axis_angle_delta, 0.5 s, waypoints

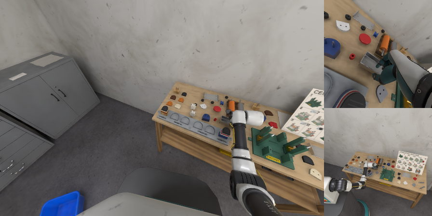R 571 -378 51, 0 1 -100, 97 -26 0, 10, tips 15 29 124, 15 64 125, 6 44 75, -10 40 66, -21 39 60. Base. Camera 76 11 687, 64 13 -76, 19 -98 -1

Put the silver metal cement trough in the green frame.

position: 0.0 0.0 -2.2; rotation: -0.59 -0.03 -0.81 0.5; gripper: 0.9; index: 0.0 0.1 0.0; middle: 0.0 0.0 -0.1; ring: 0.0 0.0 0.0; little: 0.0 0.0 0.0
base: 0.0 0.0 0.0
